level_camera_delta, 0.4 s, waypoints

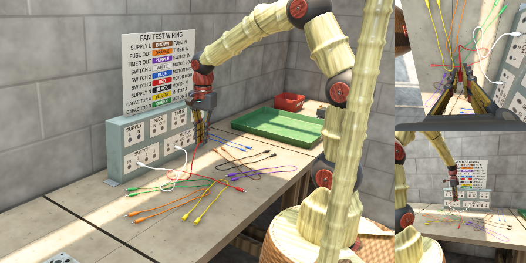R 39 489 1257, 4 100 6, -86 0 51, 10. Base. Camera 681, 1 35 94, 100 -4 0

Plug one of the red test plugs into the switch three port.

R449515527501445501490 B500500501
